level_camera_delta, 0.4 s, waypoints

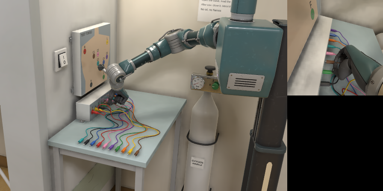R -129 627 1487, -38 93 4, 55 19 81, 0, tips 15 37 106, 19 52 107, 7 45 63, -10 42 56, -22 42 51. Base. Camera 656, 2 36 93, 100 -4 0

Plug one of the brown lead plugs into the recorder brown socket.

R485496503500500500501t504515491i503487492m500499501r500501499l501499500 B500500500
